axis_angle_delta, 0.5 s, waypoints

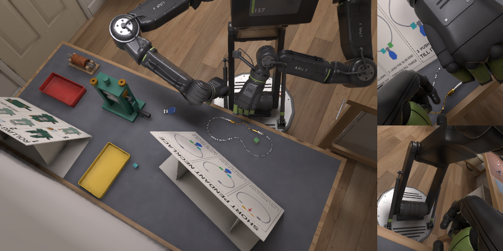R 306 -209 901, 0 -1 -100, -82 57 0, 9, tips 17 30 106, 18 64 107, 6 43 74, -10 40 66, -22 39 60. L 359 -104 902, 0 1 -100, -82 57 1, 8, tips 17 -31 107, 18 -63 108, 6 -43 74, -10 -40 66, -22 -39 60. Base. Camera 869 -174 1871, -41 -12 -90, -4 99 -12

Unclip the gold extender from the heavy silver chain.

right position: -0.2 0.0 0.0; rotation: -0.75 -0.63 -0.20 0.2; thumb: 0.0 0.0 0.0; index: 0.0 0.0 0.1; middle: 0.0 0.0 0.1; ring: 0.0 0.0 0.0; little: 0.1 0.0 0.0
left position: -0.2 0.0 0.0; rotation: 0.35 -0.93 -0.11 0.1; gripper: 0.8; thumb: 0.0 0.0 -0.1; index: 0.0 0.0 0.0; middle: 0.0 0.0 0.0; ring: 0.0 0.0 0.0; little: 0.0 0.0 0.0
base: 5.8 1.9 7.9
